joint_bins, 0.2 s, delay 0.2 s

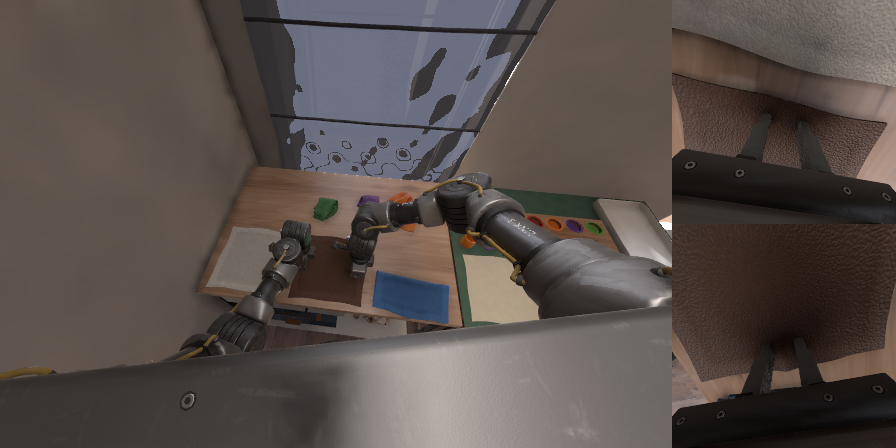R joints 61 11 -114 76 -55 -21 78, 434 -115 736, 0 0 -100, 97 -24 0, 27. L joints 16 -8 -24 68 10 -86 92, 482 71 736, 0 0 -100, 97 -24 0, 34. Torso joints 862. Base. Head -6 57. Camera 119 -7 1545, 54 -5 -84, -10 -99 0

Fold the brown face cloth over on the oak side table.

128 128 128 129 128 128 128 52 128 128 128 128 128 128 128 51 128 128 128 128 128 128
